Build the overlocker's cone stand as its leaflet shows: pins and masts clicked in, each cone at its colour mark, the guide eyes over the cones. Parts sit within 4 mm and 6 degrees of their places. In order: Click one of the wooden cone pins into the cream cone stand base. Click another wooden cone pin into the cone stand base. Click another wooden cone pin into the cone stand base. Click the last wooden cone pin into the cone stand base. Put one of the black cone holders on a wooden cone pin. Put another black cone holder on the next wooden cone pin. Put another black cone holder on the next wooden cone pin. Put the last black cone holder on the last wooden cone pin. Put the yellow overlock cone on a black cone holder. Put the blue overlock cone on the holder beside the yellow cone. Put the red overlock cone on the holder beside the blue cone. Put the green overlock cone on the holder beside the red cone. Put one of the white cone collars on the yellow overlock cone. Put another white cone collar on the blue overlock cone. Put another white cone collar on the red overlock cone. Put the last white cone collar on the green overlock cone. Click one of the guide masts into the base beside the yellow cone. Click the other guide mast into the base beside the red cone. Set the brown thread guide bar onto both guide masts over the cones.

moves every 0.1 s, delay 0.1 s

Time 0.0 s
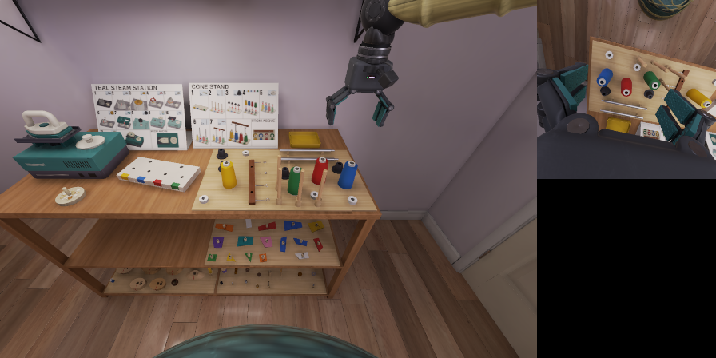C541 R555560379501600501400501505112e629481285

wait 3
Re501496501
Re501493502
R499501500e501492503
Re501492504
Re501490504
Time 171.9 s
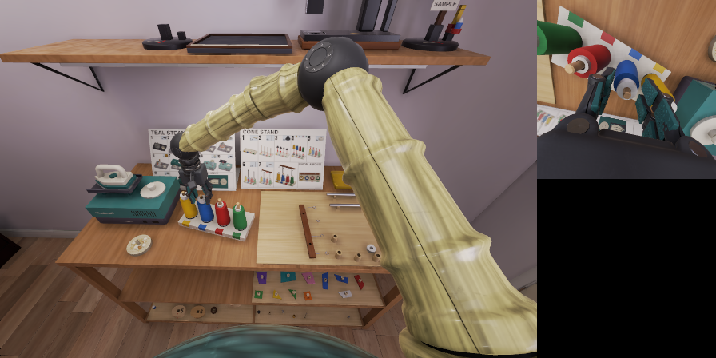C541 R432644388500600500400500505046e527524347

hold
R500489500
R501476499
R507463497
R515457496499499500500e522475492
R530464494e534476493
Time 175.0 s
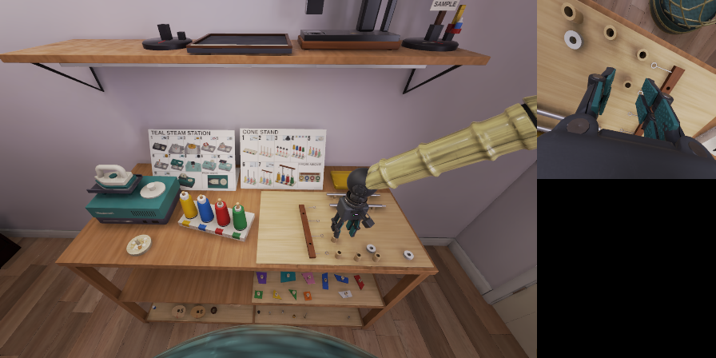C541 R570658362499600500401499488046e637512312

R548514490500499500500e530512474
R545514490500499499500e527513475
R535511493500499499500
R523507496
R511503498
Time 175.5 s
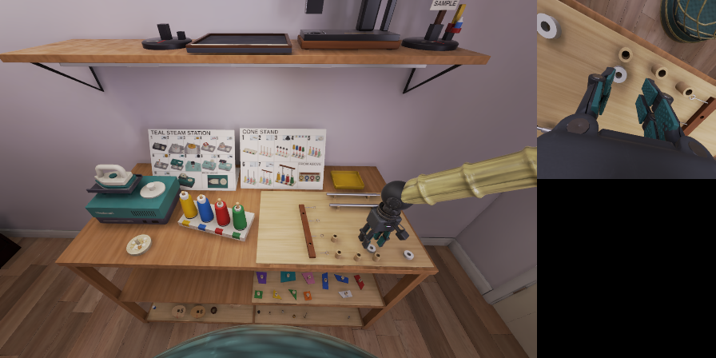C541 R595665358499600500401499486046e652519298

hold
hold
hold
hold
R499499500
hold
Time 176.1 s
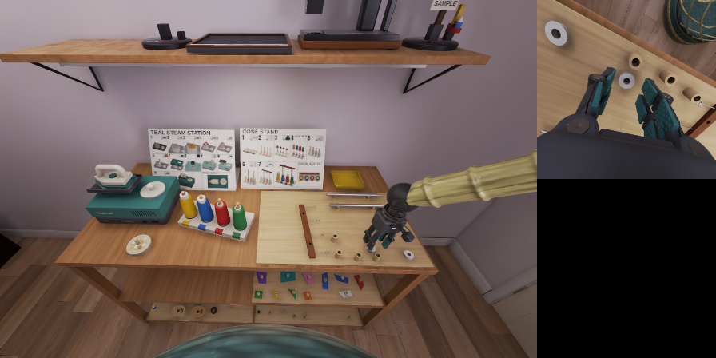C541 R598666357500600500401500485046e654520296

hold
R499499500
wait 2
R499510500
R499520501e497512514
R500523501499500500500e497514515
R501520501e496510513
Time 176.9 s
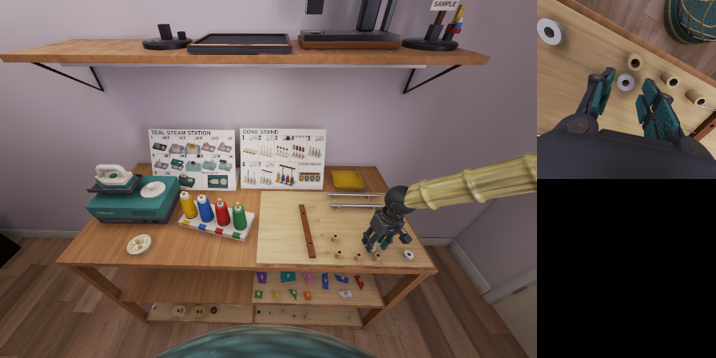C541 R598671357500600500401500485046e653522300

R500512499e498507507
Re501504501
hold
R500499500500500499471
hold
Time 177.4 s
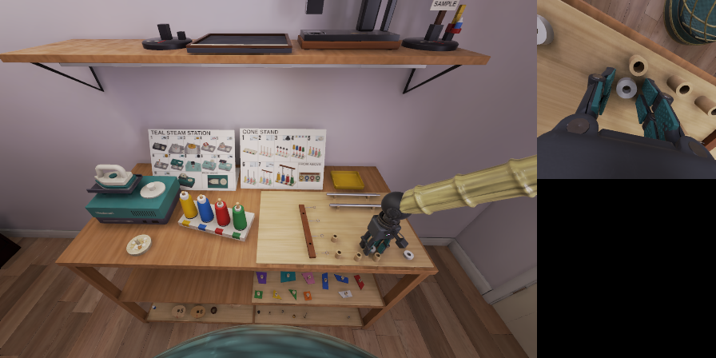C541 R598676357500600499401500485046e652525303

hold
hold
hold
hold
R498489500
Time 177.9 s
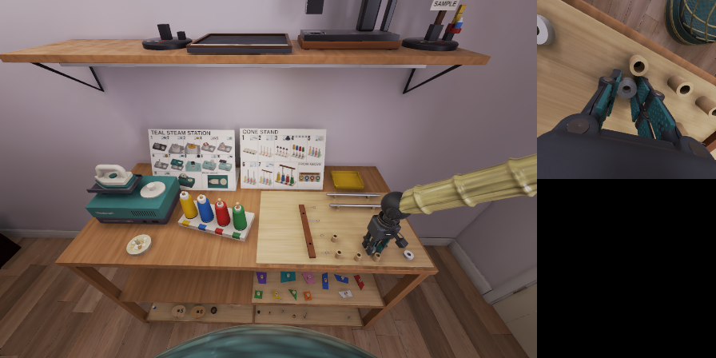C541 R598676357500600499401500485027e652525303

R496477500
R486466503500501500500e499483489
R474462506e493481495
R463467509499501500500e483480507
R456474511499502500500e475482517
